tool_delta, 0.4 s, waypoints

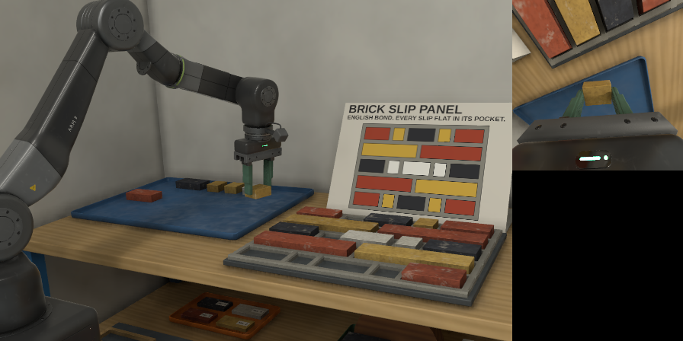R -18 344 1371, -6 100 7, -76 -1 -65, 49. Base. Camera 440, -1 22 98, 100 6 0

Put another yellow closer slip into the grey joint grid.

R631430491497500468490 B500500500
